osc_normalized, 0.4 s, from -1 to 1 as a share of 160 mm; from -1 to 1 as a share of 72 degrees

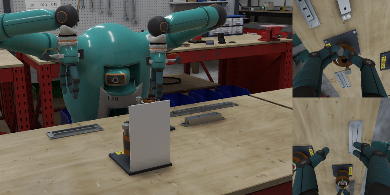R 437 -302 1026, 1 -1 -100, -100 0 -1, 61, tips 0 -40 146, 12 38 147, -12 38 147. L 445 10 981, 0 0 -100, 93 -37 0, 10, tips 0 14 145, 12 -13 146, -12 -13 146. Base. Camera 1627 -631 1320, -86 43 -26, 45 89 -2

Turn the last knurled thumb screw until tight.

[0.000, 0.000, 0.000, 0.000, 0.000, 0.000, 0.02, 0.000, 0.000, 0.000, 0.000, 0.000, 0.000, 0.000, 0.000, 0.000, -0.001, -0.005, 0.000, 0.001, -0.002, -0.654, 1.00, 0.000, 0.000, 0.000, 0.000, 0.000, 0.000, 0.000, 0.000, 0.000, 0.000, 0.000, 0.000]
